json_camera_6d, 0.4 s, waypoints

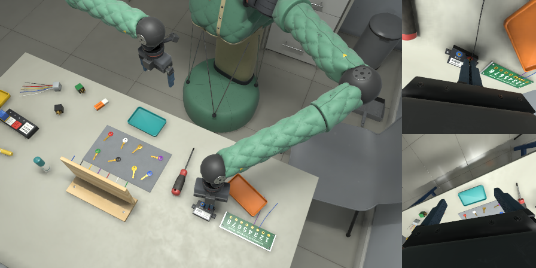R -155 -213 1131, -1 47 88, 80 54 -27, 110. L 30 245 1079, -6 68 73, 98 17 -8, 3. Camera 1108, 1 -47 -88
{"right": {"position": [-0.155, -0.213, 1.131], "rotation": [0.602, -0.703, 0.379, 0.799, 0.536, -0.274], "gripper": 0.110}, "left": {"position": [0.030, 0.245, 1.079], "rotation": [0.179, -0.716, 0.675, 0.982, 0.170, -0.079], "gripper": 0.003}}

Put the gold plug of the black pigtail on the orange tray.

{"right": {"position": [-0.155, -0.212, 1.131], "rotation": [0.601, -0.703, 0.380, 0.799, 0.535, -0.275], "gripper": 0.110}, "left": {"position": [0.030, 0.243, 1.073], "rotation": [0.179, -0.715, 0.676, 0.982, 0.170, -0.080], "gripper": 0.000}}
